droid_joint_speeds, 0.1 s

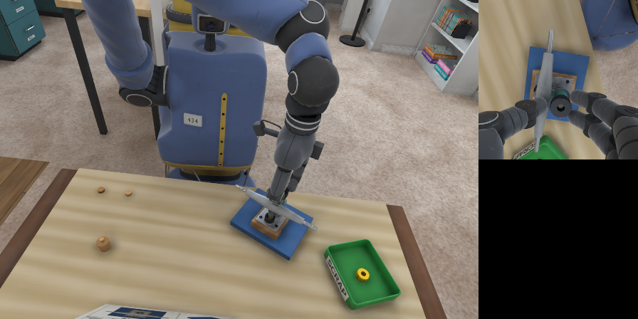R joints 152 1 -116 99 -53 58 41, 575 193 135, -1 0 -100, -89 46 1, 29, tips 0 -27 176, 15 25 178, -15 25 178. Torso joints 226. Camera 1000 58 625, -72 6 -69, 0 100 8

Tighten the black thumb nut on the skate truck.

[0.15, -0.04, -0.25, 0.04, 0.51, 0.10, -1.71, 0.81, 0.000, 0.000, 0.000, 0.000, 0.000, 0.000, 0.000, 0.000, 0.000, -0.001]
